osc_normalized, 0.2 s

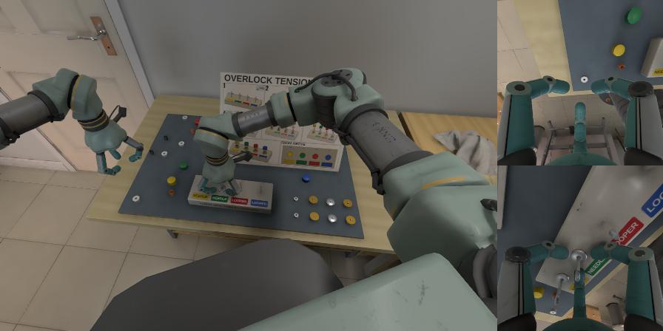R 499 -71 45, 1 0 -100, -91 42 -1, 36, tips 0 -27 132, 22 13 132, -23 12 133. L 612 186 140, 0 0 -100, 0 -100 0, 36, tips 0 26 133, 23 -13 133, -22 -13 133. Base. Head -18 51. Camera 98 -23 662, 59 -20 -79, -32 -95 0

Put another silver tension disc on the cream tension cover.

[-0.001, -0.002, 0.035, 0.000, 0.000, 0.000, 0.45, 0.000, -0.009, -0.003, 0.000, 0.000, 0.000, 0.008, 0.001, 0.000, 0.000, 0.000, 0.000, 0.000, 0.000, 0.000, 0.49, 0.000, 0.000, 0.000, 0.000, 0.000, 0.000, 0.000, 0.000, 0.000, 0.000, 0.000, 0.000, 0.000, 0.000]
